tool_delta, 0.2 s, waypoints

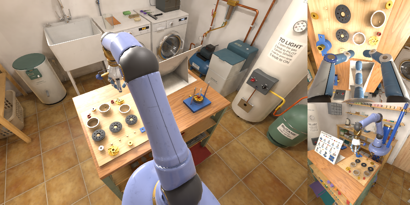R -179 546 588, -1 100 0, -20 0 98, 26, tips 0 -21 147, 18 10 147, -18 11 146. Base. Head -29 49. Camera 754, 0 75 66, 100 0 0

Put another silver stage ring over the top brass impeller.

R499501537500500500519t500488500i510506500m490506500
